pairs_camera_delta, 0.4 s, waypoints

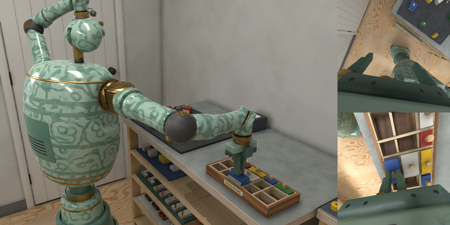R 263 217 1135, 1 94 35, 86 -19 47, 14. L -402 -339 1502, 7 91 41, 78 21 -60, 110. Base. Camera 680, -1 -94 -34

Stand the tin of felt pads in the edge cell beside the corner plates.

R: position x=+1 y=+10 z=+4 rotation rx=+0.0 ry=+0.0 rz=-0.1 grip=-14 | L: position x=+0 y=+0 z=+0 | base forward=+0 left=+0 turn_left=+0.0
